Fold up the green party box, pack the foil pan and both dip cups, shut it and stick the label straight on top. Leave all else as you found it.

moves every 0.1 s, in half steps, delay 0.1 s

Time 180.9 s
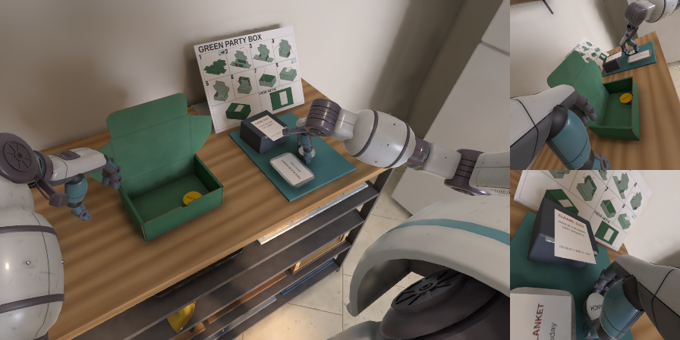C545 R561690463517598499494502600047t522523653i529589655m506591654e665653413 L428650370503600508467509406071t521488653i530396654m505396654e455638247

hold
R500500500
R500490500i500492499m500497500
R500476500
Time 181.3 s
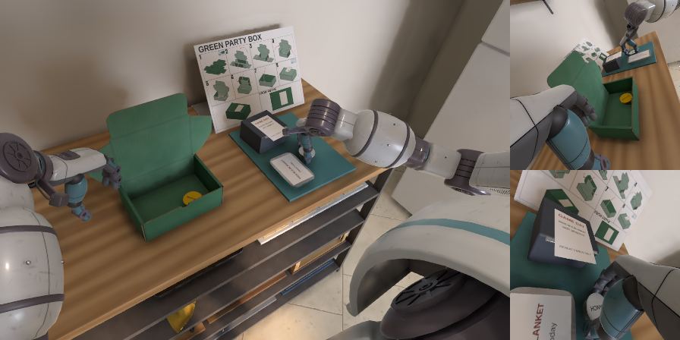C545 R561690463518598499494502600047t522522653i530588654m506590654e665653413 L428650370503600508467509406071t521488653i530396654m505396654e455638247

R500452500e496482519
R500438500
R500454500
R500486500
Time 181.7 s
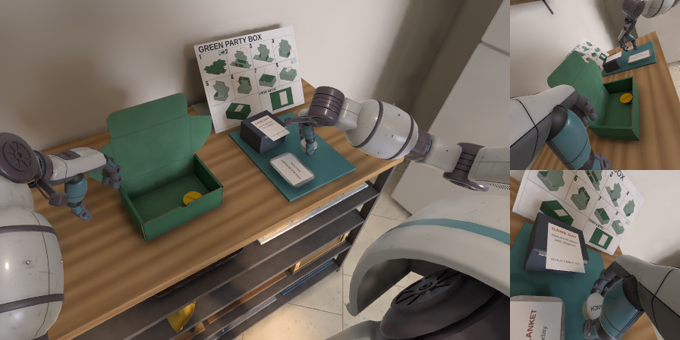C545 R561679463517599499494502600047t522522653i530588655m506590654e664651416 L428650370503600508467509406071t521488653i530396654m505396654e455638247

hold
hold
hold
hold
R491462492500488500500
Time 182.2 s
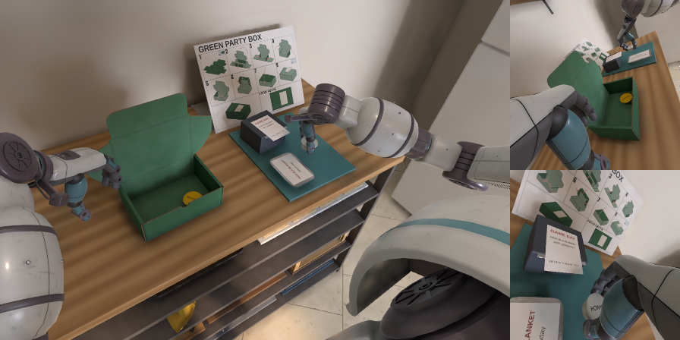C545 R561679463518598499494502600047t522522653i530588655m506590654e663650416 L428650370503600508467509406071t521488653i530396654m505396654e455638247

R480430481500474500500
R464434472500462500500
R451464462500456500500
R442474460500452500500e489484517
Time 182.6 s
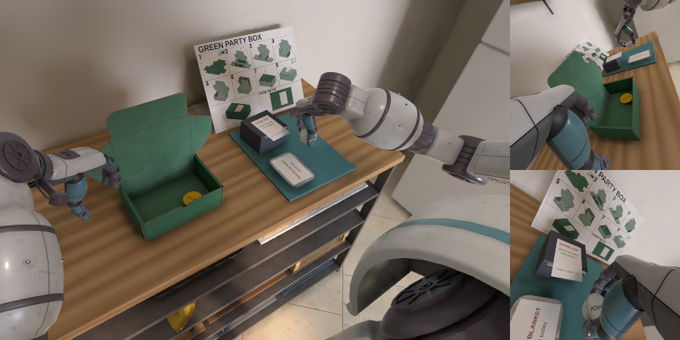C545 R557668460518598502477502597047t522522653i530588655m506590654e663647420 L428650370503600508467509406071t521488653i530396654m505396654e455638247

R438478458500450500500
R436486463499448501500
R436496463497448500500
R437498465497450500500
